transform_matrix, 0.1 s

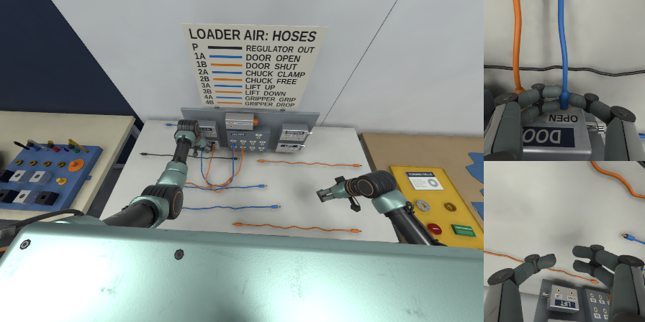R 368 -341 126, 23 12 -96, -48 88 0, 22, tips 0 -20 129, 12 19 130, -12 19 130. L 600 245 55, 20 0 -98, 0 100 0, 8, tips 0 13 129, 12 -11 131, -12 -13 130. Base. Camera 116 3 787, 50 3 -86, 6 -100 0
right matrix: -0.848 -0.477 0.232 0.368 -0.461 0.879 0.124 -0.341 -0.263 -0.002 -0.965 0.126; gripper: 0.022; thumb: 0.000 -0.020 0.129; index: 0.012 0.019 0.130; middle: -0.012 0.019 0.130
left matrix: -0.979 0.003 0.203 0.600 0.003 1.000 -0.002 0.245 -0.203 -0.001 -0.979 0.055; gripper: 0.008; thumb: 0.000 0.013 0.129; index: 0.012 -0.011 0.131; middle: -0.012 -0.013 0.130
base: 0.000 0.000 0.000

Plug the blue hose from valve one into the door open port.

right matrix: -0.848 -0.477 0.231 0.370 -0.461 0.879 0.123 -0.341 -0.262 -0.002 -0.965 0.125; middle: -0.012 0.019 0.131
left matrix: -0.978 0.002 0.210 0.607 0.002 1.000 -0.002 0.246 -0.210 -0.001 -0.978 0.057; gripper: 0.023; thumb: 0.000 0.021 0.130; index: 0.012 -0.020 0.131; middle: -0.012 -0.020 0.131
